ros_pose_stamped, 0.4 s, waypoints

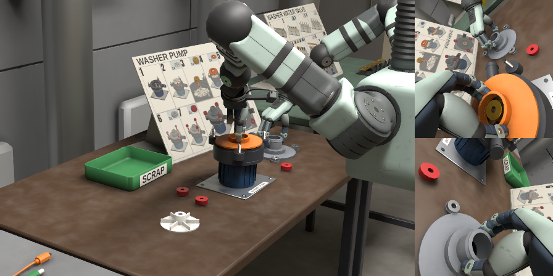R 459 -248 37, -1 0 -100, 48 88 -1, 38, tips 12 13 105, 20 64 105, 5 63 105, -9 36 47. L 429 10 126, -1 0 -100, -47 88 0, 46, tips 12 -10 104, 20 -68 105, 5 -68 105, -8 -35 47. Base. Camera -331 1405 643, 49 -81 -32, -85 -53 3
right_pose: {position: {x: 0.4587, y: -0.2481, z: 0.0371}, orientation: {x: -0.245, y: -0.969, z: 0.002, w: 0.006}}
right_gripper: {position: 0.0377}
right_thumb: {thumb_x: 0.0123, thumb_y: 0.0132, thumb_z: 0.1045}
right_index: {index_x: 0.0195, index_y: 0.0637, index_z: 0.1052}
right_middle: {middle_x: 0.0054, middle_y: 0.0634, middle_z: 0.1054}
right_ring: {ring_x: -0.0090, ring_y: 0.0358, ring_z: 0.0472}
left_pose: {position: {x: 0.4293, y: 0.0101, z: 0.1264}, orientation: {x: 0.241, y: -0.970, z: -0.001, w: 0.004}}
left_gripper: {position: 0.0455}
left_thumb: {thumb_x: 0.0124, thumb_y: -0.0096, thumb_z: 0.1043}
left_index: {index_x: 0.0204, index_y: -0.0675, index_z: 0.1051}
left_middle: {middle_x: 0.0053, middle_y: -0.0680, middle_z: 0.1054}
left_ring: {ring_x: -0.0083, ring_y: -0.0353, ring_z: 0.0469}
base: {forward: 0.0000, left: 0.0000, turn_left: 0.000}

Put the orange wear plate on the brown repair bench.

right_pose: {position: {x: 0.4585, y: -0.2484, z: 0.0375}, orientation: {x: -0.246, y: -0.969, z: 0.002, w: 0.006}}
right_gripper: {position: 0.0402}
right_thumb: {thumb_x: 0.0122, thumb_y: 0.0116, thumb_z: 0.1045}
right_index: {index_x: 0.0204, index_y: 0.0658, index_z: 0.1054}
right_middle: {middle_x: 0.0047, middle_y: 0.0655, middle_z: 0.1055}
right_ring: {ring_x: -0.0085, ring_y: 0.0354, ring_z: 0.0476}
left_pose: {position: {x: 0.4212, y: 0.0239, z: 0.1668}, orientation: {x: 0.238, y: -0.971, z: 0.000, w: 0.004}}
left_gripper: {position: 0.0311}
left_thumb: {thumb_x: 0.0129, thumb_y: -0.0247, thumb_z: 0.1024}
left_index: {index_x: 0.0197, index_y: -0.0604, index_z: 0.1043}
left_middle: {middle_x: 0.0051, middle_y: -0.0594, middle_z: 0.1032}
left_ring: {ring_x: -0.0083, ring_y: -0.0358, ring_z: 0.0464}
base: {forward: -0.0001, left: 0.0001, turn_left: 0.000}
